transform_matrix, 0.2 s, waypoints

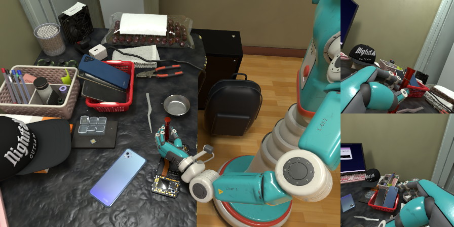R 422 -94 344, -5 79 -61, 99 10 5, 63, tips 10 -8 81, 14 69 82, 3 70 83, -8 70 80, -19 69 68. L 391 239 94, 36 -93 -6, -90 -33 -28, 6, tips 13 -26 81, 13 -42 84, 2 -40 83, -8 -38 80, -14 -26 40. Camera 300 585 632, 15 -59 -80, -96 -27 2
right matrix: -0.104 0.993 -0.049 0.422 0.604 0.102 0.790 -0.094 0.790 0.053 -0.611 0.344; gripper: 0.063; thumb: 0.010 -0.008 0.081; index: 0.014 0.069 0.082; middle: 0.003 0.070 0.083; ring: -0.008 0.070 0.080; little: -0.019 0.069 0.068
left matrix: -0.238 -0.902 0.359 0.391 -0.150 -0.331 -0.932 0.239 0.960 -0.275 -0.056 0.094; gripper: 0.006; thumb: 0.013 -0.026 0.081; index: 0.013 -0.042 0.084; middle: 0.002 -0.040 0.083; ring: -0.008 -0.038 0.080; little: -0.014 -0.026 0.040

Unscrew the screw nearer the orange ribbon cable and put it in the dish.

right matrix: -0.105 0.993 -0.048 0.423 0.604 0.102 0.790 -0.094 0.790 0.054 -0.611 0.344
left matrix: -0.236 -0.902 0.360 0.391 -0.150 -0.332 -0.931 0.240 0.960 -0.274 -0.057 0.096; gripper: 0.000; thumb: 0.011 -0.039 0.075; index: 0.013 -0.032 0.081; middle: 0.003 -0.035 0.081
